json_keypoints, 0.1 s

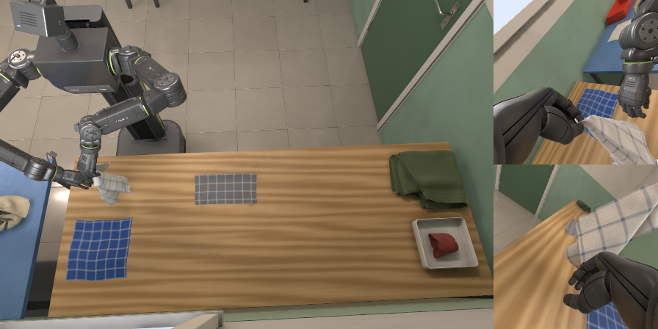R 477 -36 927, -7 10 -99, 18 98 9, 15, tips 13 26 105, 18 53 105, 3 53 105, -11 53 102, -23 55 92. L 512 80 1119, 0 0 -100, -86 50 0, 0, tips 13 -37 102, 18 -47 105, 4 -44 103, -10 -42 103, -23 -43 92. Base. Camera 967 634 2217, -38 2 -92, 4 100 0
{"right": {"points": [485.6, -47.9, 1046.5, 474.0, -52.7, 925.9, 480.3, -18.6, 928.9], "thumb": [12.8, 25.8, 104.6], "index": [17.8, 53.0, 105.5], "middle": [3.2, 53.5, 105.2], "ring": [-10.7, 53.4, 102.1], "little": [-23.1, 55.4, 92.2]}, "left": {"points": [511.2, 80.0, 1239.0, 502.9, 85.0, 1118.9, 520.2, 75.0, 1119.0], "thumb": [12.5, -36.5, 102.5], "index": [18.4, -47.3, 105.0], "middle": [4.0, -44.3, 103.4], "ring": [-10.3, -41.7, 102.5], "little": [-23.4, -43.4, 92.1]}, "base": [0.0, 0.0, 0.000]}

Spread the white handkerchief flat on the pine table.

{"right": {"points": [485.4, -50.1, 1046.3, 473.1, -58.8, 925.3, 480.8, -17.0, 929.1], "thumb": [12.8, 20.9, 104.6], "index": [17.8, 58.0, 105.5], "middle": [3.2, 57.5, 105.2], "ring": [-10.7, 57.8, 102.1], "little": [-23.1, 59.8, 92.2]}, "left": {"points": [511.2, 80.0, 1238.9, 502.8, 85.0, 1118.9, 520.1, 75.0, 1118.9], "thumb": [14.1, -44.9, 99.1], "index": [17.2, -39.8, 102.1], "middle": [4.0, -43.8, 103.2], "ring": [-10.3, -42.1, 102.5], "little": [-23.4, -43.9, 92.1]}, "base": [0.0, -0.1, 0.000]}
